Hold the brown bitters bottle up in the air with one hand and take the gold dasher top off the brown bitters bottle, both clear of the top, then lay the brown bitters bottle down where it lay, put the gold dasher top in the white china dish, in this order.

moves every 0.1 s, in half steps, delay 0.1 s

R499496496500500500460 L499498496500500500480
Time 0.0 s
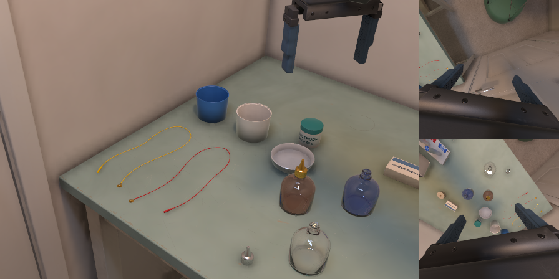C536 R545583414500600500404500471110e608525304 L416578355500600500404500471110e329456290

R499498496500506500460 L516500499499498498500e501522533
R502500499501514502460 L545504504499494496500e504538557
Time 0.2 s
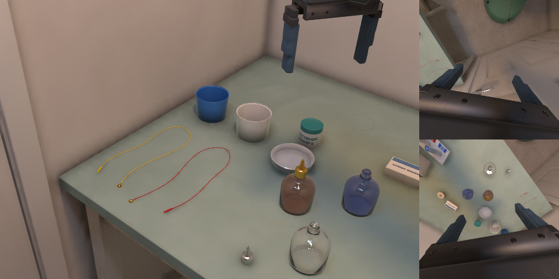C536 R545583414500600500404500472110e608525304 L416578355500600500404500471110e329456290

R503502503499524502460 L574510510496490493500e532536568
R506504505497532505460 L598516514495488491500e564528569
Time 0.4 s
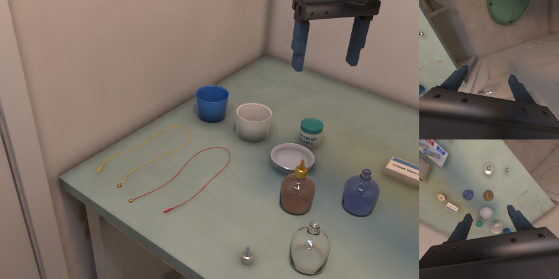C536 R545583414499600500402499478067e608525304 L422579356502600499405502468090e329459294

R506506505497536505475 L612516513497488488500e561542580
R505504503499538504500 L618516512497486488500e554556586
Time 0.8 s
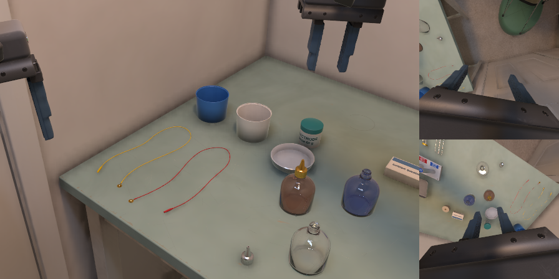C536 R546586416496600499400496505036e608524305 L446583360509599496409507459090e340466308

R503504503499536504500 L611516516496486487500e581538558
R503504503499536504500 L611518518496486487500e576548561
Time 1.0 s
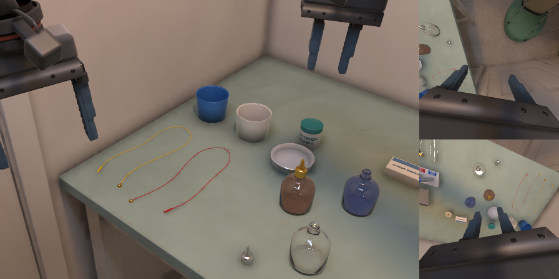C536 R547586417494600499402494518036e608524305 L458585361514599494411509454090e348469314

R504504505497536505500 L613522524496486487500e563574575
R504504505497536505500 L610526529496484487500e563580573
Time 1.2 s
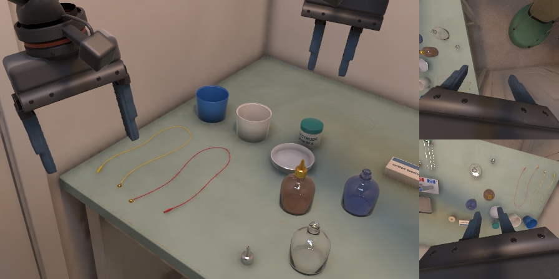C536 R547587418492600499405493531036e608524305 L471587364518598493414512450090e356473319

R504506505499536504500 L603530533496482485500e553590574
R504504505499536504500 L602532535492476479500e546598572
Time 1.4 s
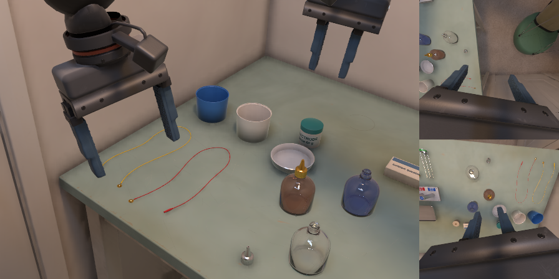C536 R548588419490600499410492543036e608524305 L482590367523597492418515445090e362480326

R504502505497538505500 L601536540488468472500e532616576
R503504503497536505500 L596538545487460468500e524618570
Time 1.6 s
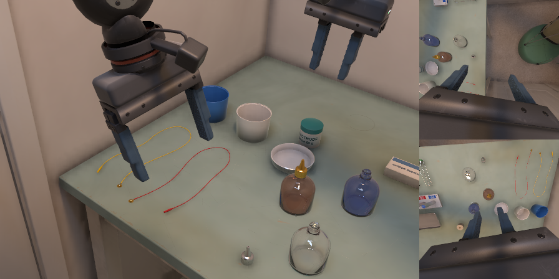C536 R548589420488599500417490555036e608524305 L494594371531595491425519436090e366489333

R503502503497536505500 L590542551486458467500e529606558
R505504503495536506500 L584546553486458467500e533602549
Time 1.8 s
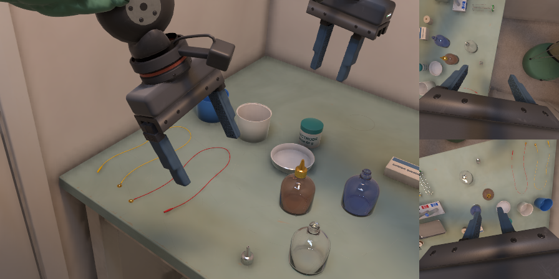C536 R549590421487599500426490566036e608524305 L504599377543590491438522425090e368500339

R507504502493536504500 L577548559486456465500e525618549
R505506503493534504500 L570548561486456465500e523616543
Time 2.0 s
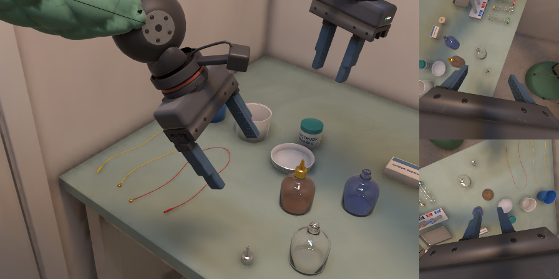C536 R549591422485599500436490576036e608523305 L513604382554584494453524415090e371509344

R504504505493536506500 L564548563486456465500
R504504505493536506500 L557548561486456467500
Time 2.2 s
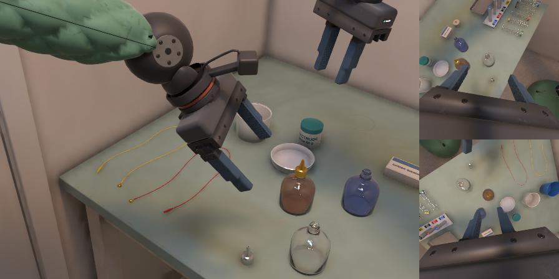C536 R550592423483599500446491584036e607522305 L521610389565576498471523407090e373519348

R505504503493536504500 L552548558486456467500
R505502503493536504500 L546550558488456466500
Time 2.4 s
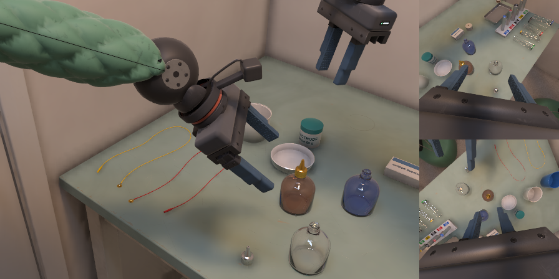C536 R551593424481598499458492591036e607522306 L527615396573568505488520403090e376526350

R503502503495536506500 L539556557489462470500
R504504505495536506500 L535570563491468476500
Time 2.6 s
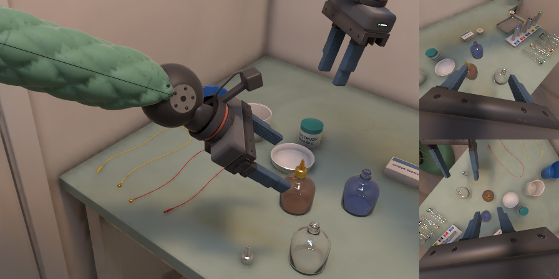C536 R551594425479598499471494595036e606521306 L532621402579560514505516401090e380532352

R504506505493536504500 L526582568491472477500
R506504505493536504500 L514588565491470476500
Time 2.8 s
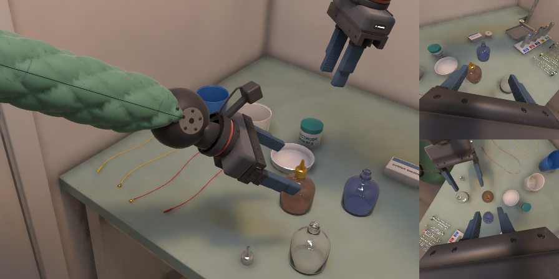C536 R552595425477597500484496599036e606521306 L536629409582554520516511402090e384541353

R503502503495532504500 L502584556491470477500
R502500501497526503500 L498566544493476483500
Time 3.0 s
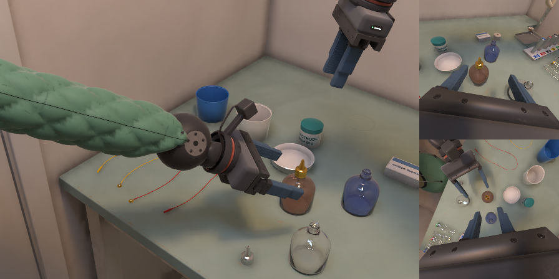C536 R552596427476597501497498600036e606520306 L538639416584547526528505404090e386554354

R501498498497516503500 L498542528497484488500
L495516510
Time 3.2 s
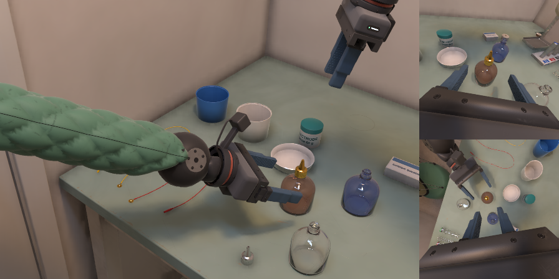C536 R553596427475597502506500600036e606520306 L538646420584544532535500406090e388562355

R499496496
L497496497
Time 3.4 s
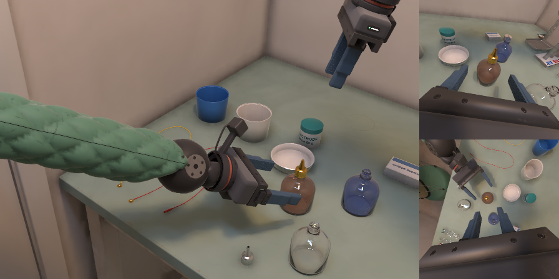C536 R553596427474597501507501600036e606520306 L538647421584542533537500407090e388566355

hold
hold
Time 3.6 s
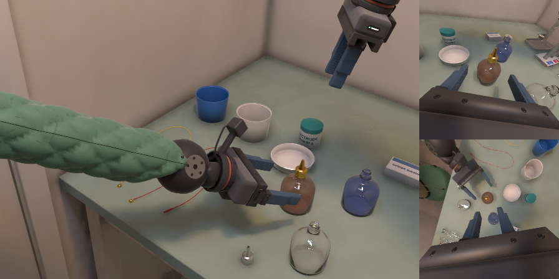C536 R553596427474597501507501600036e606520306 L538647421584542533537500407090e388565355

hold
R498492492 L499492496
L498490494
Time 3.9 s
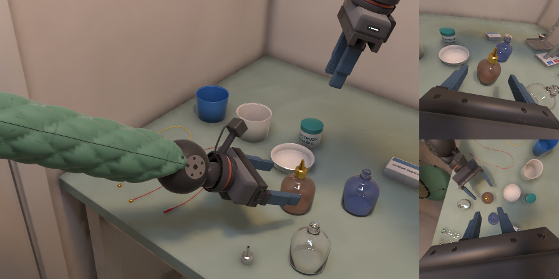C536 R553596427474597501507501600036e606520307 L538647421584542533537500407090e388565355

hold
hold
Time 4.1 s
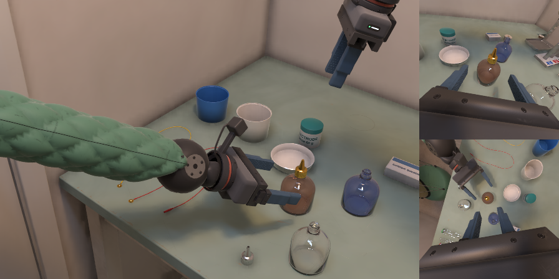C536 R553596427474597501507500600036e606520306 L537646421584542533537500407090e388565355

hold
L508502500502498493500
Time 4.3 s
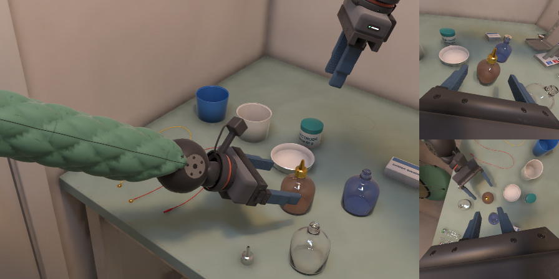C536 R553596427474597501507500600036e606520306 L537646421584542533537500407090e388564355

L519508501504496486500
L528518502507496481500
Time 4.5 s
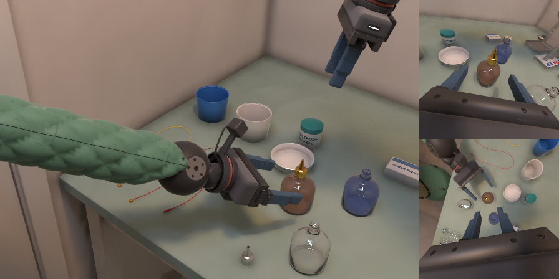C536 R553596427474597501507500600036e606520306 L539647421585539534538500407090e388567355

L531522508509496481500
L531530508508496485500
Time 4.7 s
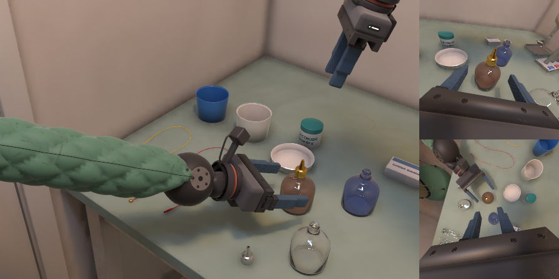C536 R553596427474597501507500600036e606520306 L542650422587533537539500408090e388577354

L527528509505498490500
L523520506
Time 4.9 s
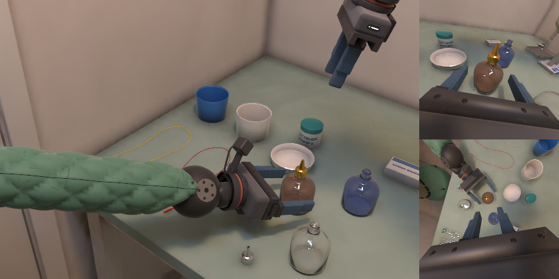C536 R553596427474597501507501600036e606520306 L546653423588528538540500408090e389590352

L513514502501498498500
L506500498
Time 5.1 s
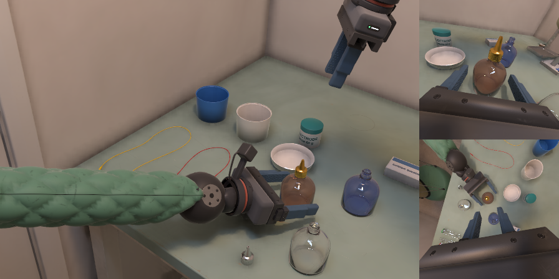C536 R553596427474597501507501600036e606520306 L548656425588527538540500408090e390600349

hold
hold
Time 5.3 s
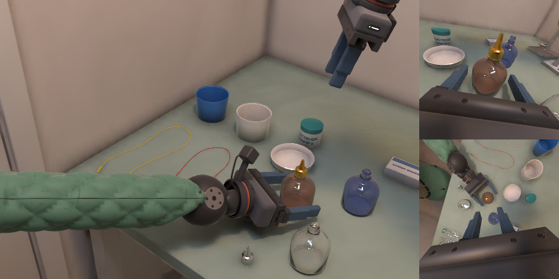C536 R553596427474597501507500600036e606520306 L548657425588526539540500409090e392602349

L499492496500500500460
L501492496500500500460
L501492496500500500460
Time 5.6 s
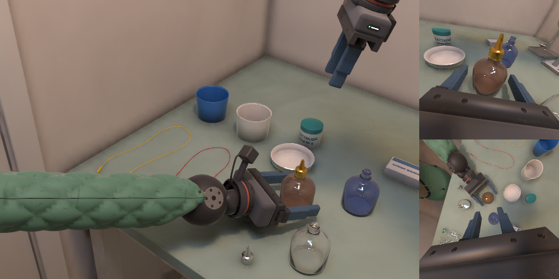C536 R553596427474597501507501600036e606520306 L548657425588526539540500409090e392602349

L499494496502500499460
L499494496502500499460
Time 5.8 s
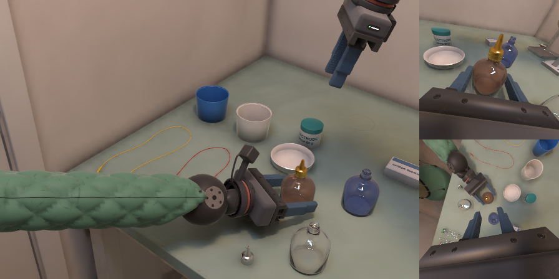C536 R553596427474597501507501600036e606520306 L548657425588526539540500409063e392602349

L499494496500500500490
L499494496500500500490
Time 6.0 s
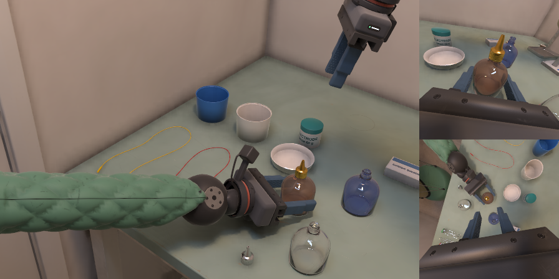C536 R553596427474597501507501600036e606520306 L548657425588526539540500408063e392603349

L499494496500500500490
hold
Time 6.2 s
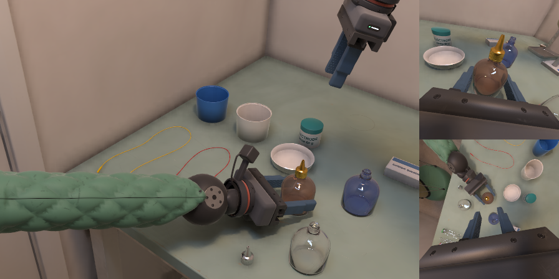C536 R553596427474597501507501600036e606520306 L548657425588526539540500408062e392602349

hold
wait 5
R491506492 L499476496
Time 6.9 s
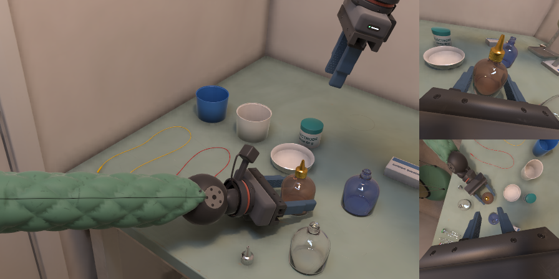C536 R553596427474597501507501600036e606520306 L548657425588526539540500408062e392602349

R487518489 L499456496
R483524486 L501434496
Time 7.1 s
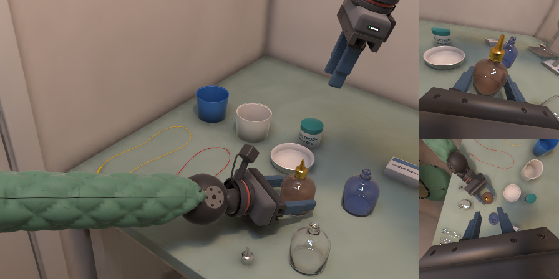C536 R552596427474597501507501600036e606520306 L548656425588526539540500408062e392601349

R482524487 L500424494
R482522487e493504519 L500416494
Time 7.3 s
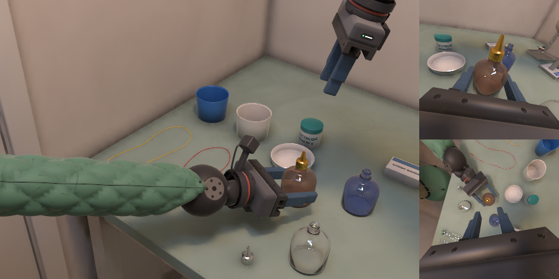C536 R550600426474597501507501600036e606521306 L548650425588526539540500409064e391593351

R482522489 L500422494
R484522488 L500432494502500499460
